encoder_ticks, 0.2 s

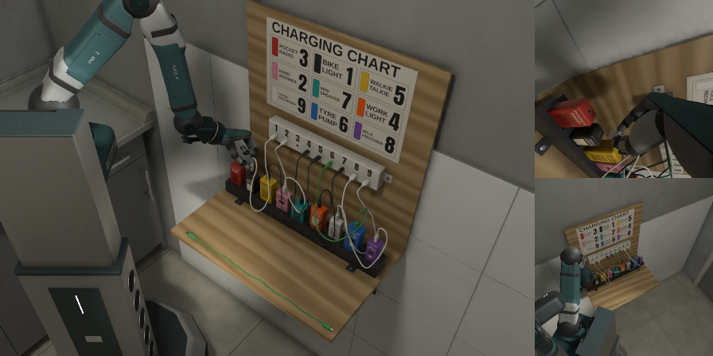R joints 75 37 137 -46 -40, 173 -458 993, -29 -44 -85, 72 -68 11, 3, tips 15 33 125, 16 57 125, 7 44 64. Torso joints 784. Base. Camera -988 -513 1989, 74 0 -67, 0 -100 0
2900,2474,3604,1519,1588,3,15,33,125,16,57,125,7,44,64,784,0,0,2048

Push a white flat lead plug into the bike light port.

2900,2484,3603,1510,1588,0,15,38,123,17,52,123,7,45,66,784,0,0,2048
